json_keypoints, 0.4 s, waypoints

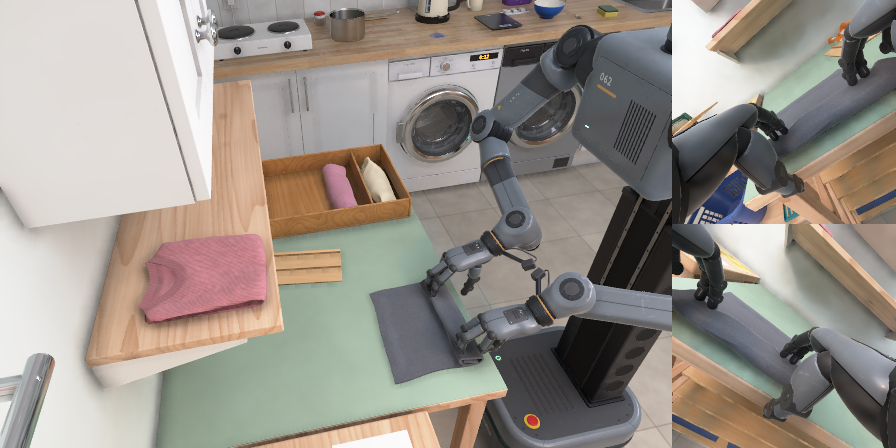R 449 25 839, 32 3 -95, 95 -1 32, 72, tips 17 3 124, 28 91 125, 6 92 125, -13 40 67. L 446 189 840, 32 -4 -95, -95 0 -32, 70, tips 17 -4 124, 27 -90 125, 6 -90 125, -13 -40 67. Base. Camera 823 735 1699, -12 -76 -64, -98 19 -5
{"right": {"points": [411.3, 21.6, 953.2, 405.5, 25.4, 824.9, 492.8, 24.8, 853.9], "thumb": [16.7, 2.6, 123.8], "index": [27.6, 90.8, 124.9], "middle": [5.6, 91.5, 124.6], "ring": [-13.1, 39.9, 66.8]}, "left": {"points": [407.5, 193.6, 954.0, 403.3, 189.0, 826.1, 488.2, 189.4, 854.7], "thumb": [16.7, -3.9, 123.5], "index": [27.5, -89.7, 124.9], "middle": [5.6, -90.2, 124.6], "ring": [-13.1, -39.8, 66.8]}, "base": [0.0, 0.0, 0.000]}

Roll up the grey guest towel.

{"right": {"points": [411.6, 21.9, 946.7, 405.5, 25.8, 818.3, 493.1, 25.2, 847.2], "thumb": [16.8, 2.4, 123.8], "index": [28.0, 90.8, 124.9], "middle": [5.6, 91.6, 124.6], "ring": [-13.3, 39.9, 66.9]}, "left": {"points": [407.6, 193.4, 947.4, 403.2, 188.7, 819.4, 488.3, 189.1, 848.0], "thumb": [16.8, -3.9, 123.5], "index": [27.0, -89.9, 124.9], "middle": [5.6, -90.1, 124.7], "ring": [-13.3, -39.8, 66.9]}, "base": [-0.2, 0.0, 0.000]}
